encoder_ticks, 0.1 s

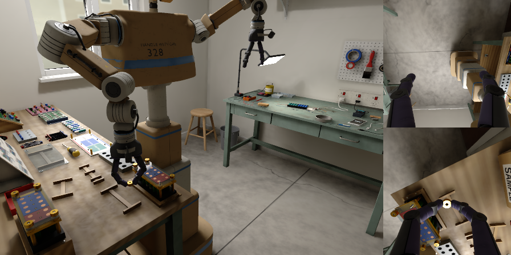R joints 85 48 -120 86 -56 -1 -114, 381 -396 931, 0 0 -100, -45 -89 0, 12, tips 0 -15 145, 0 14 146. L joints 135 39 -116 108 -84 33 -117, 362 304 1242, 0 0 -100, 0 -100 0, 126, tips 0 75 146, 0 -74 147. Torso joints 667. Base. Camera 984 -708 1371, -67 65 -36, 70 72 0
3018,2591,685,3028,1407,2032,750,12,0,-15,145,0,14,146,3580,2496,725,3277,1094,2420,712,126,0,75,146,0,-74,147,667,0,0,2048

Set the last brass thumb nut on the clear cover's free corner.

3047,2535,637,3053,1435,2040,584,0,0,-8,142,0,3,142,3581,2496,725,3276,1093,2421,711,126,0,75,146,0,-74,147,666,0,0,2048
